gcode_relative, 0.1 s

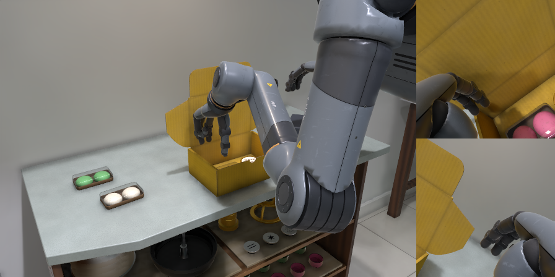R 520 -1 196, 29 26 -92, 89 28 36, 66, tips 17 5 124, 27 88 125, 6 88 125, -16 89 121. L 459 288 117, -1 -1 -100, -98 -20 1, 75, tips 17 -1 124, 28 -93 125, 6 -92 125, -13 -40 67. Base. Camera -350 587 522, 86 -30 -41, -34 -94 -2

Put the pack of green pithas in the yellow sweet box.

T2 G91 G1 X-6.3 Y20.9 Z-0.3 A0.0 B0.0 C0.0 S75.8
